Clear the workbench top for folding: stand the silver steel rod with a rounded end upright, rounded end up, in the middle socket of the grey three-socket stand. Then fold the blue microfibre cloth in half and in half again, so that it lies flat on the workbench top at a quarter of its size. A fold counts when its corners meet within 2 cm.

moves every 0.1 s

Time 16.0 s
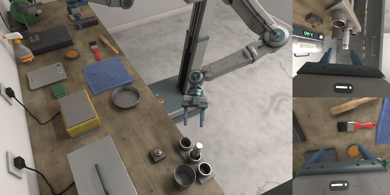C552 R388684553500600500542500409110e466658589 L553688359489544411599499487058e638626431

L445497552507509496500
L441503551507510495500
L439505550507511495500
L438506550507511495496
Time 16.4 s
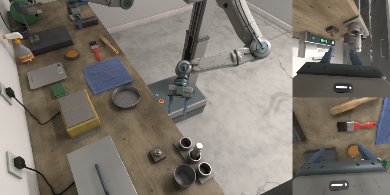C552 R388684553500600500542500409110e466658589 L533689376483553417597494476051e633647440

L438506551507511495500
L438506551507511495500
L438507551508511495500
L438506551508510495497
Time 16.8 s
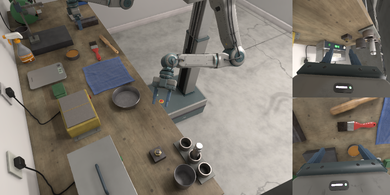C552 R388684553500600500542500409110e466658589 L514692392477560424593491465048e617669454

L439507551508510495500
L439507551508510495500
L439507551508511495500
L439506551508511496497
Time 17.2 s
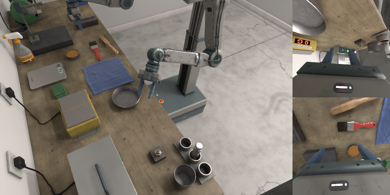C552 R388684553500600500542500409110e466658589 L496694407473568432588490455045e596684470

L439507551508511496500
L440507551507510495500
L440507551507510495500
L440507551508510495497
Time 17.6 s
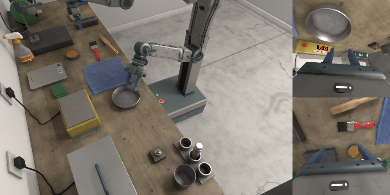C552 R388684553500600500542500409110e466658589 L477697422470574440582489444042e575689486

L440507551508511495500
L440507551508511495500
L440507551508511495500
L440506551508511495497
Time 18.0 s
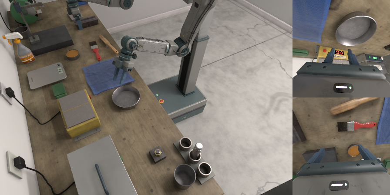C552 R388684553500600500542500409110e466658589 L459700438468581451575490435039e556688499

L440506551508510495500
L441507551508510496500
L441507551509511496500
L441507551510512496497
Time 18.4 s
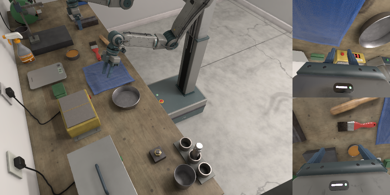C552 R388684553500600500542500409110e466658589 L440702454467586461567492426036e540682509

L441506551509511496500
L442506550508510495500
L442506550507510495500
L442506550507510495497
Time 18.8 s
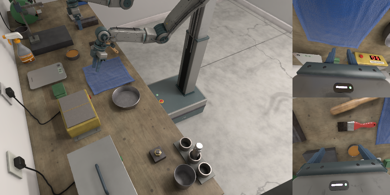C552 R388684553500600500542500409110e466658589 L422705469469591472558495419033e526674513

L443506550507510495500
L446507548507510496500
L452511543507509496500
L459517537506508497500
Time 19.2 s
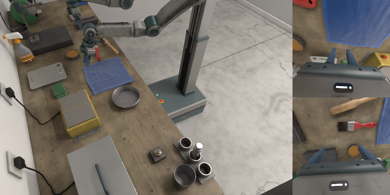C552 R388684553500600500542500409110e466658589 L407707482471594481550498414033e512661514

L471526526
L483532515503503499500
L494531507
L499525502
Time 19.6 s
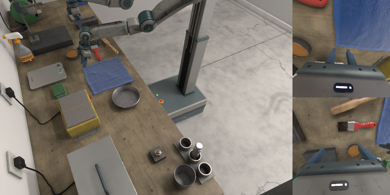C552 R388684554500600500542500409110e466658589 L399717489473595486546500411033e504652511

L502515500
hold
hold
hold
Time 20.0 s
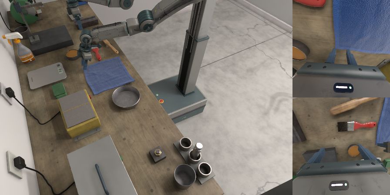C552 R388684553500600500542500409110e466658589 L399720489472595486546500411033e503651510

hold
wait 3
L503497500
L504496500
hold
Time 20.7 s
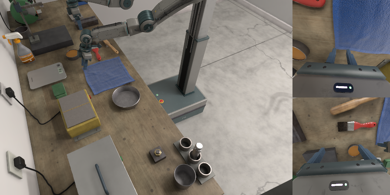C552 R388684553500600500542500409110e466658589 L399720489472595486546500411033e504651510

L503497500
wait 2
L501499499500501500500
L500502499500502500500
L499505499500503500500
